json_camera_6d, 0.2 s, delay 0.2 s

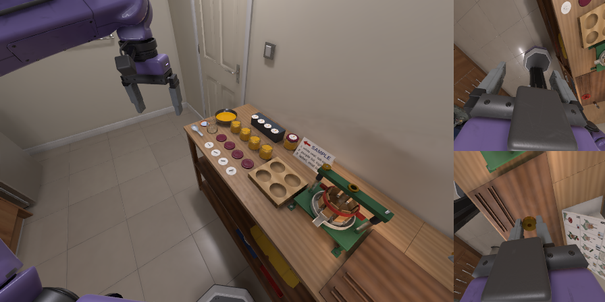R 569 257 391, 1 70 71, 93 -27 26, 29. L -178 -114 431, 0 70 71, 99 8 -8, 94. Base. Camera 708, 0 -70 -71
{"right": {"position": [0.569, 0.257, 0.391], "rotation": [-0.372, -0.657, 0.655, 0.928, -0.270, 0.256], "gripper": 0.029}, "left": {"position": [-0.178, -0.114, 0.431], "rotation": [0.109, -0.706, 0.699, 0.994, 0.078, -0.076], "gripper": 0.094}, "base": [0.000, 0.000, 0.000]}

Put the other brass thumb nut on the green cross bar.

{"right": {"position": [0.516, 0.163, 0.421], "rotation": [-0.942, -0.237, 0.237, 0.335, -0.673, 0.659], "gripper": 0.019}, "left": {"position": [-0.178, -0.114, 0.431], "rotation": [0.109, -0.706, 0.700, 0.994, 0.077, -0.077], "gripper": 0.094}, "base": [0.000, 0.000, 0.000]}
